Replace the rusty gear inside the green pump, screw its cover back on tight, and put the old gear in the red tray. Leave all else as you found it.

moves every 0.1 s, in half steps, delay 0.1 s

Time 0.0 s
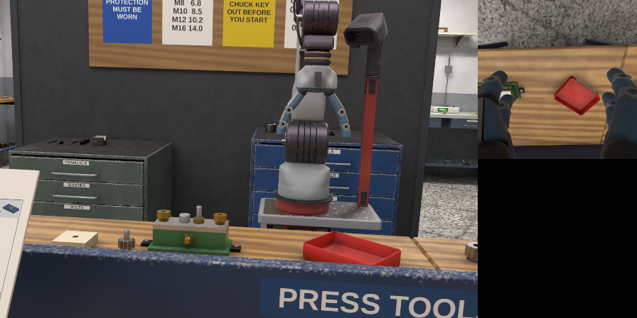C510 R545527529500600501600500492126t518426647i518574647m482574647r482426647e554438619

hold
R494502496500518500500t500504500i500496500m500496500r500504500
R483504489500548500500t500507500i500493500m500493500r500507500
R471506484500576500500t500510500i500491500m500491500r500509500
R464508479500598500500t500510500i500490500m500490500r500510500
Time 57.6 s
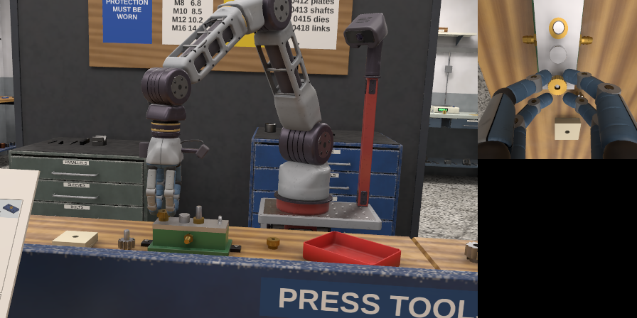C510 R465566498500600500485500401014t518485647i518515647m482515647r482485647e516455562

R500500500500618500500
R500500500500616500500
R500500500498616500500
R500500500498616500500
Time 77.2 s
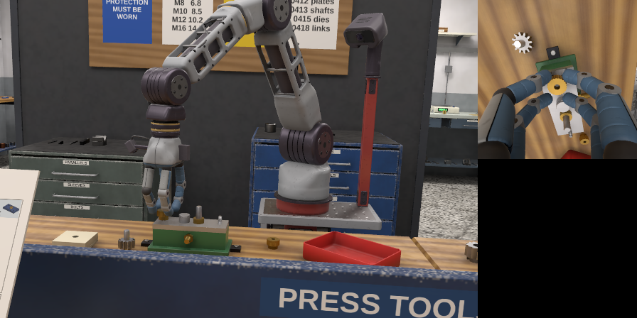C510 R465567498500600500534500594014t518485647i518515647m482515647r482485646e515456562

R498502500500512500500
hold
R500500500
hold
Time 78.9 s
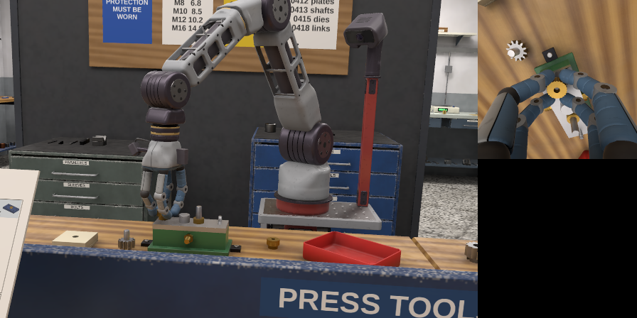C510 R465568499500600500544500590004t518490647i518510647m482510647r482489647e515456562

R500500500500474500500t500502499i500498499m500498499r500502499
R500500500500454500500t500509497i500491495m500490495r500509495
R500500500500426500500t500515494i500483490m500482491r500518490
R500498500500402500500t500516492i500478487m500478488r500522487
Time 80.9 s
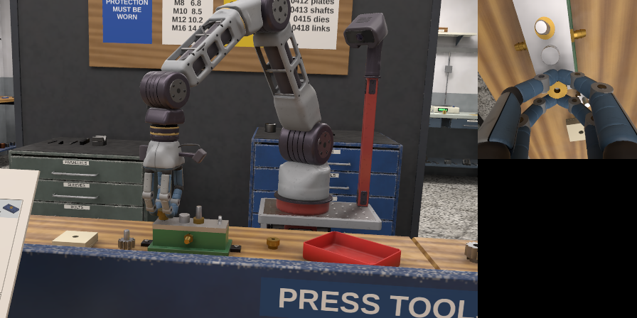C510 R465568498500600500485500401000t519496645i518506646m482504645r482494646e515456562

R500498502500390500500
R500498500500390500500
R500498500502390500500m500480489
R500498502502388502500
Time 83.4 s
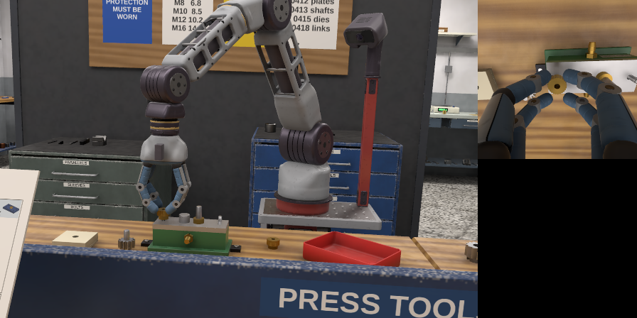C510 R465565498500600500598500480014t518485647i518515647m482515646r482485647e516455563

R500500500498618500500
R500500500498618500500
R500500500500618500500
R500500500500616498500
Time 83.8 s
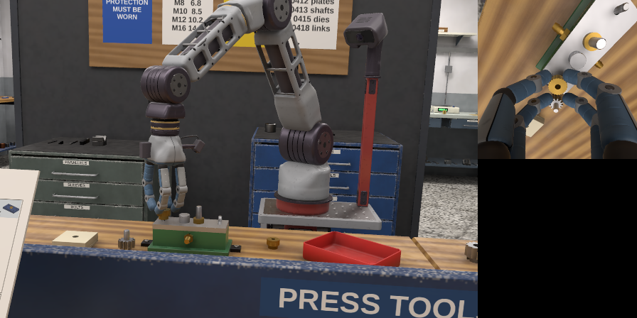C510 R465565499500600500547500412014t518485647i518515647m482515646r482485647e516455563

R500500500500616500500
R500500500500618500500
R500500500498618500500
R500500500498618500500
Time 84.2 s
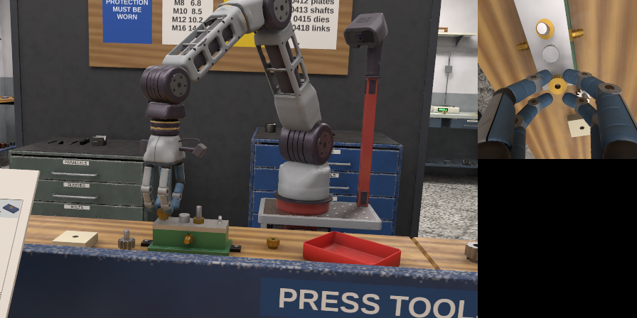C510 R465565498500600500462500407014t518485647i518515647m482515646r482485647e516455562

R500500500500618500500
R500502500500616500500
R500502500498612500500
R500506500498596500500
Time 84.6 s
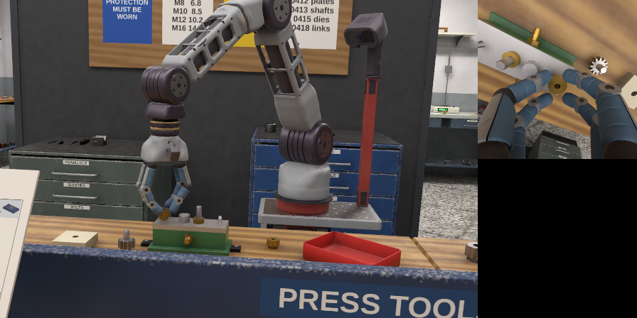C510 R465566499500600500405500470014t518485647i518515647m482515646r482485647e516455562

R500510500500574500500
R500510500500548500500
R500506500500526500500
R500504500500512500500
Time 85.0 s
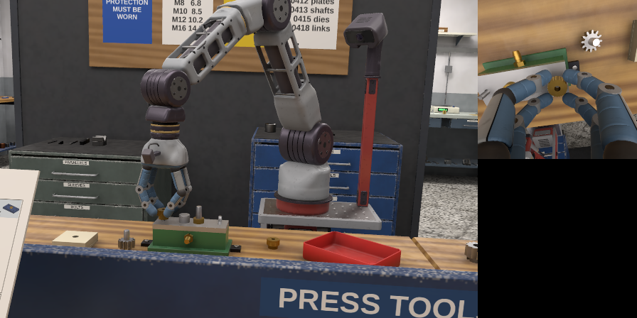C510 R465567498500600500403500526014t518485647i518515647m482515646r482485647e515456562

hold
hold
hold
Rt500503500i500496500m500497500r500503500
R500500500500498500500t500505500i500495500m500496500r500505500
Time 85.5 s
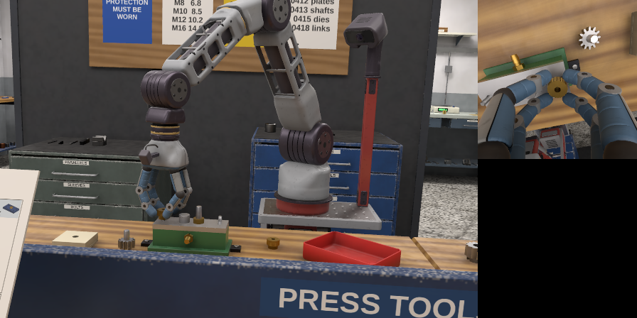C510 R465568499500600500405500531014t518485647i518515647m482514646r482485647e515456562

Rt500505500i500495500m500496500r500505500
R500500500500498500500t500505500i500495500m500496500r500505500
R500500500500494500500t500499500i500499500m500496500r500505500
R500500500500488500500m500495500r500505499
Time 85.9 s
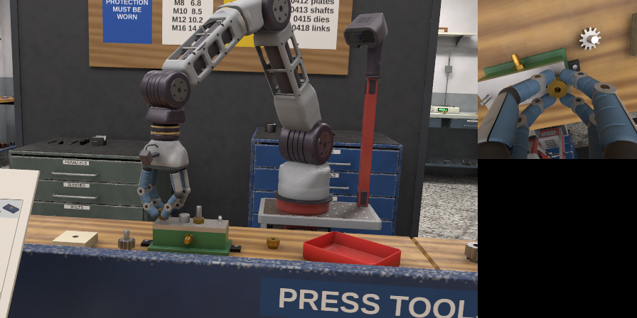C510 R465568498500600500404500529005t518490647i518511647m482510647r482491647e515456562

R500500500500474500500i500500499m500495500r500505499
R500500500500456500500t500504499i500494498m500497499
R500500500500434500500t500510496i500486494m500489494r500512494
R500500498500418500500t500513494i500482491m500485491r500517491
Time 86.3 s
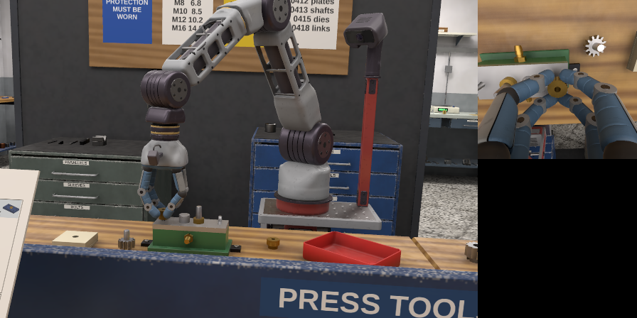C510 R465568499500600500401500510006t518489647i518511647m482507647r482493647e515456562

R500500498500412500500t500510495i500484492m500486492
R500498500500410500500t500509496i500485493m500486493
R500498500500410500500t500510495i500483492m500484492r500518491
R500498500500410500500t499508496i500486493m500486493r500516492
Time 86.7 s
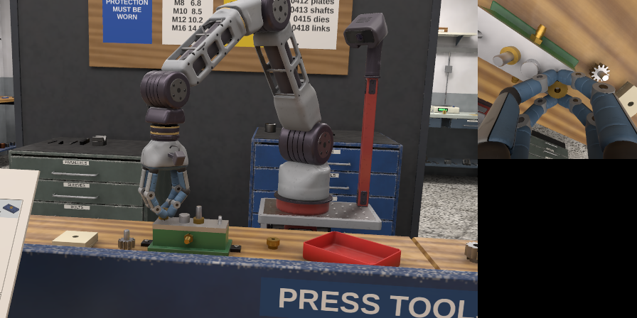C510 R465568498500600500414500449000t519494645i518507645m482506645r482494646e515456562

R500498500500410500500
R500498500500412500500
R500498500502420500500
R500498500502434502500
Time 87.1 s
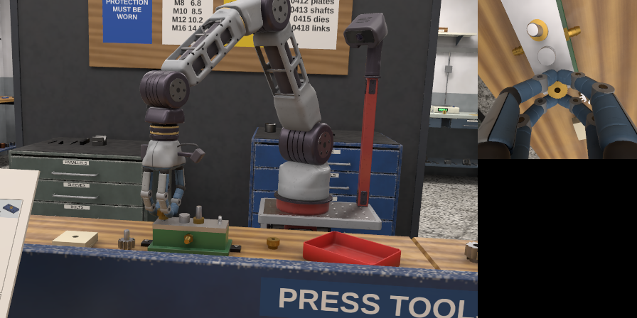C510 R465568498500600500471500404000t519494645i518507645m482506645r482495646e515456562

R500498500500460500500
hold
hold
hold
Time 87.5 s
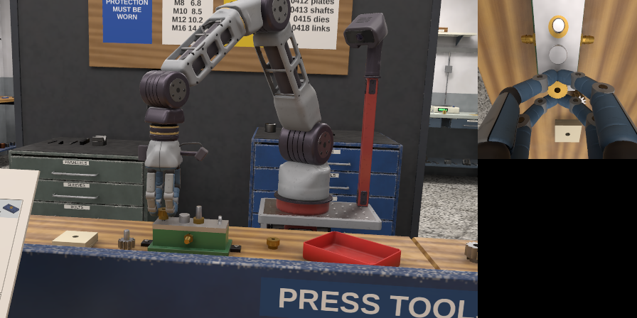C510 R465568498500600500495500400000t519494645i518507645m482506645r482495646e515456562

hold
hold
R500496500
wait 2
R500500500i500485493m500485493
R498502500t499502498i500492496m500493496r500508495
Rt499491501i500506500m500507500r500493499
R496502502t499484502i500516502m500516501r500483501
R494500501t500484502i500518502m500518502r500482502
R492500501i500516501m500513501r500486501
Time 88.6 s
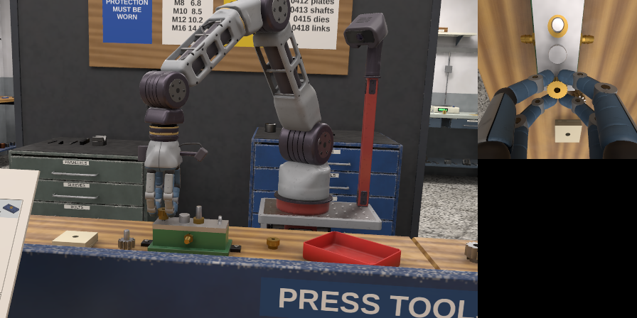C510 R464568498500600500495500400011t518485646i518512645m482512645r482488645e515456562

R492500501t500497500i500507500m500505500r500494500
R490502501i500501500r500499500
R490500499
R490500499i500498500
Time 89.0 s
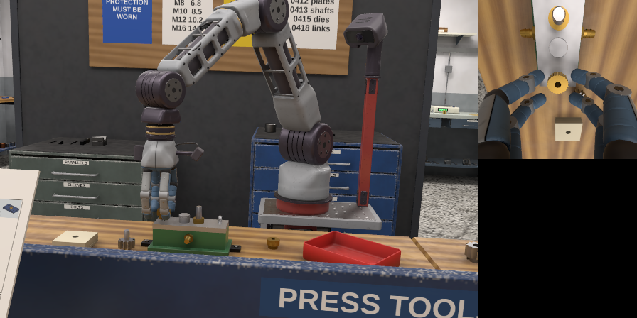C510 R462568499500600500495500400034t518476647i518526647m482524646r482476647e514457561

R490500501
hold
R496500500
R498500500
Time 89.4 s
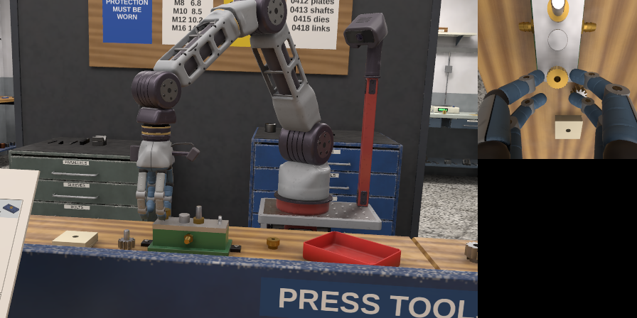C510 R461568499500600500495500400032t518476647i518524647m482524646r482476647e513458561

hold
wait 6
Rt500504500i500496500m500497500r500504500
Rt500505500i500495500m500495500r500505500
Rt500505500i500495500r500505500
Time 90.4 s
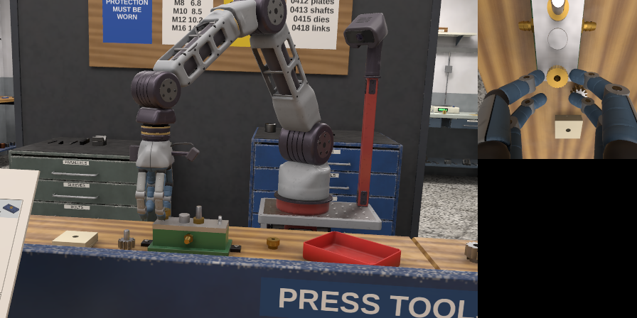C510 R460568499500600500495500400032t518476647i518524647m482524646r482476647e512458561

Rt500505500i500498500m500495500r500505500
R500502500t500500499i500500499m500495500r500505500
Rm500495500r500505500
Rm500495500r500505500
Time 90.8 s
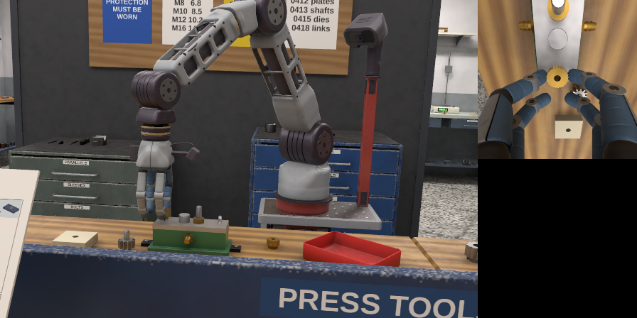C510 R460568499500600500495500400025t518480647i518521647m482517647r482483647e512458561

Rm500495500r500506500
Rt500499500i500501500m500495500r500506500
Rm500495500r500506500
Rm500495500r500506500
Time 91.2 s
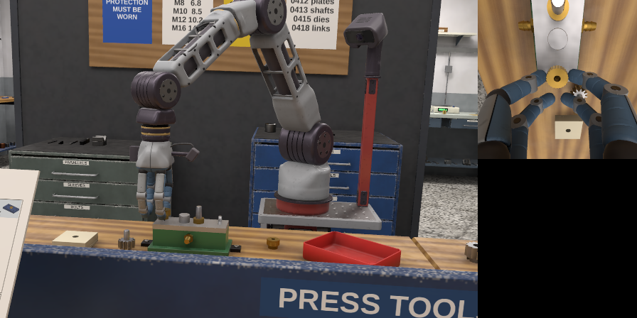C510 R460568499500600500495500400027t518479646i518522646m482511647r482490647e512458561

Rm500495500
Rt500503499i500495499m500495498r500506497
Rt500512496i500482494m500483491r500518490
Rt500502501i500498501m500497500r500502500
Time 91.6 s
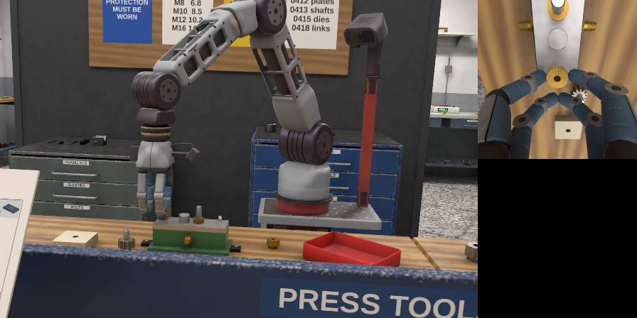C510 R460569499500600500495500400026t518479646i518521646m482507647r482494647e512458561

Rt500504499i500492498m500490496r500510496
Rt500513495i500480492m500478488r500522488
Rt500521490i500469484m500468479r500532478
R500498500i500470485m500469480r500531479
R500494500500498500500t500521491i500469485m500468480r500532479
R500492500500494500500
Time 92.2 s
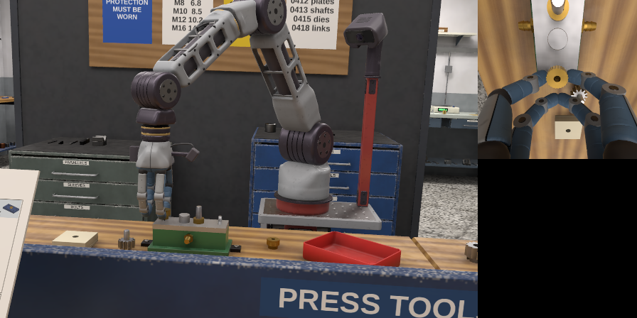C510 R460569499500600500495500400021t518482646i518519646m482506646r482496646e512458561

R500494498500488500500
R500494496500476500500
R501494494500464500500
R503494492500456500500
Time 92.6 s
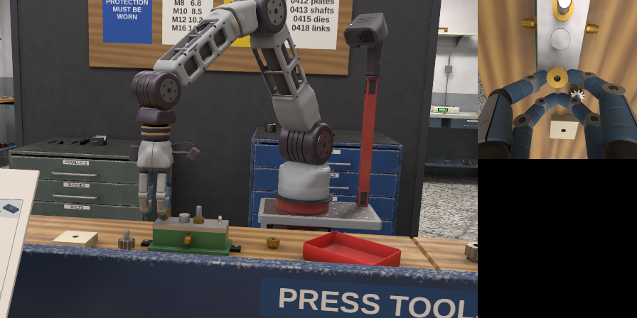C510 R460568498500600500502500400021t518482646i518519646m482505646r482496646e512458561

R503496492500454500500
R502496494500454500500
R502494494500454500500
R504496494500454498500
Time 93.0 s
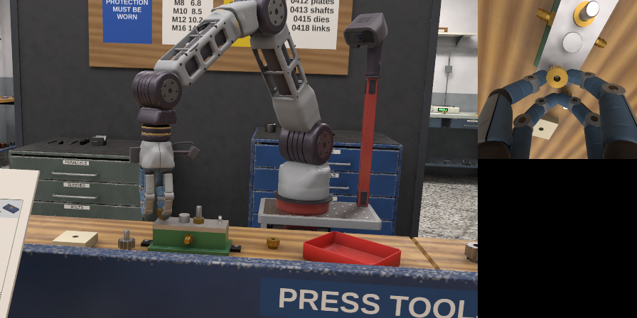C510 R461568497499600500538500407021t518482646i518519646m482505646r482496646e513458560

R504496494500454498500
R504496494500458500500
R504496496500466500500
R502498496500478500500
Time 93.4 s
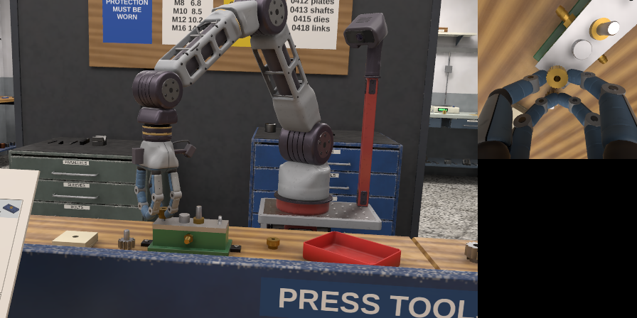C510 R461568495500600500566500425021t518482646i518519646m482505646r482496646e513458560

hold
hold
hold
R500488502
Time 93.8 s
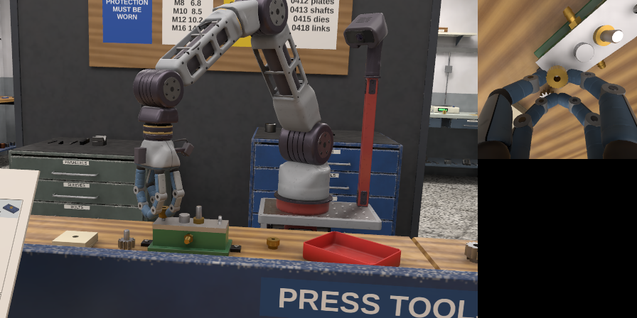C510 R462567495500600500574500432021t518482646i518519646m482505646r482496646e513458560

R500476502
R500468502500502500500
R495470508502508498500
R479478530500528498500
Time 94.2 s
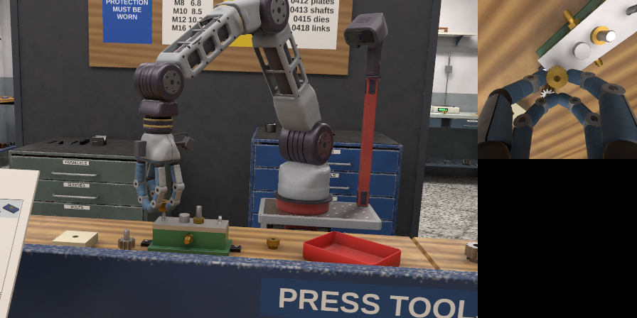C510 R462563495500600500573500432021t518482646i518519646m482505646r482496646e514457561

R461490553500550500500
R452508570500566500500
R449530576500572500500
R450548572500568500500
